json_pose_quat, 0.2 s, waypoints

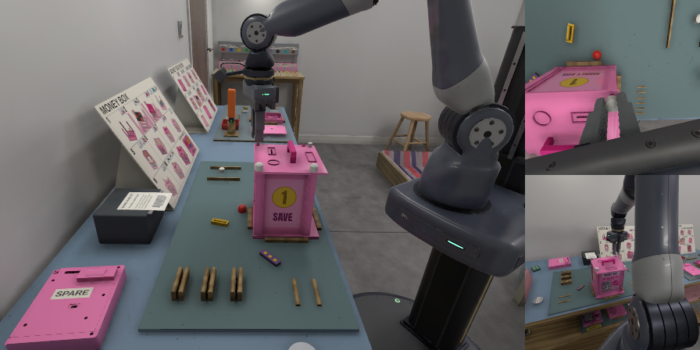R 414 -307 201, -1 1 -100, -27 -96 -1, 16. Base. Camera 797 305 443, -49 -75 -44, -84 53 4
{"arm": {"position": [0.414, -0.307, 0.201], "rotation": [0.004, -0.991, 0.135, 0.005], "gripper": 0.016}, "base": [0.000, 0.000, 0.000]}

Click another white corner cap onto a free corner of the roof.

{"arm": {"position": [0.414, -0.307, 0.193], "gripper": 0.009}}
